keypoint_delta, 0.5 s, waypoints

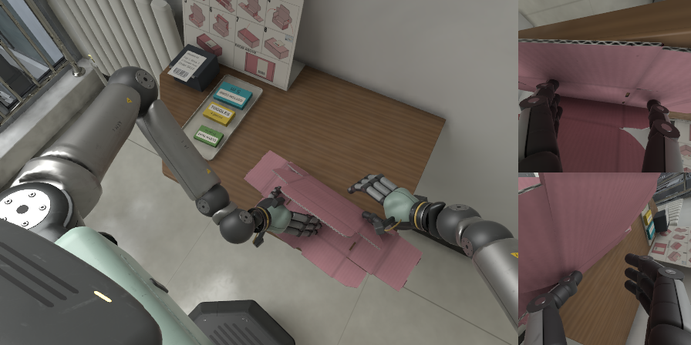R 209 804 340, -55 66 51, -29 -72 63, 64, tips 0 -43 145, 23 38 147, 0 38 147, -23 38 147. L 51 889 359, 60 66 44, -65 10 75, 126, tips 0 75 145, 23 -74 147, 0 -74 147, -23 -74 147. Base. Camera 913, -5 88 47, 100 6 0

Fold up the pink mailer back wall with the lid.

R583540522424436516520444537t500500500i500500501m500500501r500500501 L501505500508501493493503504t500494502i500503502m500500500r500500500 B500500500
